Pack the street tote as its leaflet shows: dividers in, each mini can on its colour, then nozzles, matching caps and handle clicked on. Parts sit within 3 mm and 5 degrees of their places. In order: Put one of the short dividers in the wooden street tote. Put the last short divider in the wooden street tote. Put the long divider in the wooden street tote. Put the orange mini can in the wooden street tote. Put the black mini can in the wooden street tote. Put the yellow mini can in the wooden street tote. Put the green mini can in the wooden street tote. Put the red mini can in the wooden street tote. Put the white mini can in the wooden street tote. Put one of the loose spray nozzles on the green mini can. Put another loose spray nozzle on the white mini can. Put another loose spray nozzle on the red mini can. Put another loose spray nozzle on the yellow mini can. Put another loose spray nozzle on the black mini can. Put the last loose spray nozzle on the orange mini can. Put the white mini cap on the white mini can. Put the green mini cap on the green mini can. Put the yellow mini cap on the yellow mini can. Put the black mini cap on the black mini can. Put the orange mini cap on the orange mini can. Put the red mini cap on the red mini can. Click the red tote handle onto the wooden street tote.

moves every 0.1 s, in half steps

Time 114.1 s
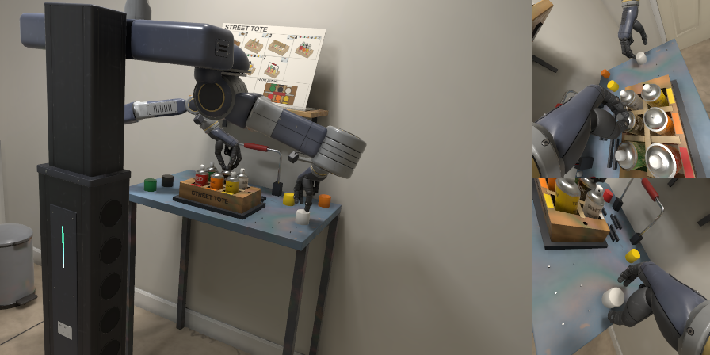C514 R539594559500600500474500596060t515509624i524584625m506584626r490540566l478539560e541532458 L473579594505600500400505501004t517462623i523449624m505437625r490457556l478458551e368546597

L499500496t500504500i500495500m500496500
Lt499509501i501485501m501492500r500502503l500500503
Lt499508501i501482501m501492500r500503504l500501503
Lt499507501i501483501m502494499r500502507l501502506
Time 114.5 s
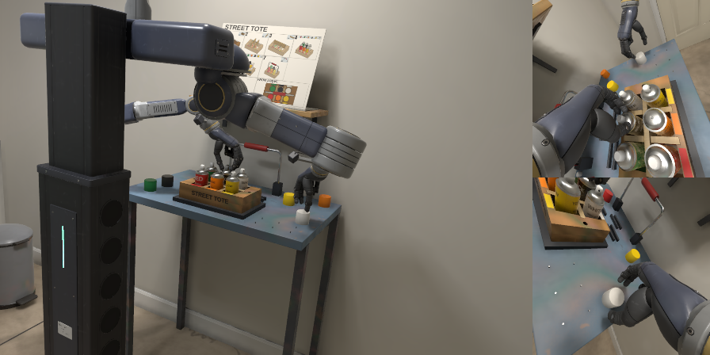C514 R540594559500600500474500596060t515509624i524584625m506584626r490540566l478539560e541532458 L473579594505600500400505501024t516470624i524433625m505429625r490459559l478459554e369546597

L497494500i500495501m501501500
L497490500i500502501m501505500r500500504l500500503
L497488500r500500502l500500502
L497486500m500503500r500500502
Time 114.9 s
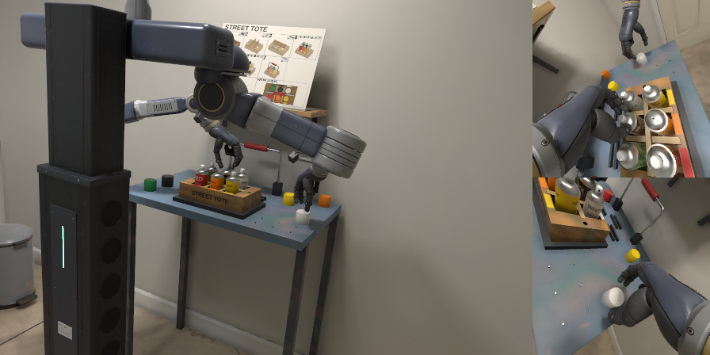C514 R540594559500600500474500596060t515509624i524584625m506584626r490540566l478539560e541532458 L473577594505600500400505501025t516473624i524433626m507433625r490460565l478460558e369545598

hold
Ll500500501
hold
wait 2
L497498500501496499500l501501500e500494503
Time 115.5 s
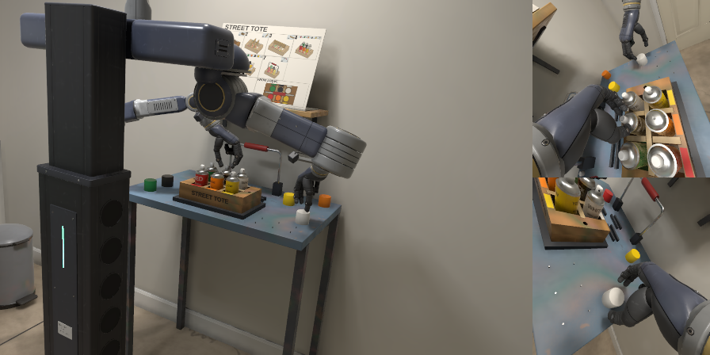C514 R540594559500600500474500596060t515509624i524584625m506584626r490540566l478539560e541532458 L473576594505600500400505501025t516473624i524433626m506433625r490460566l478460559e369545598

L497498500501490499500
L497500500500486500500
L499500499500486500500
L499500499500486500500
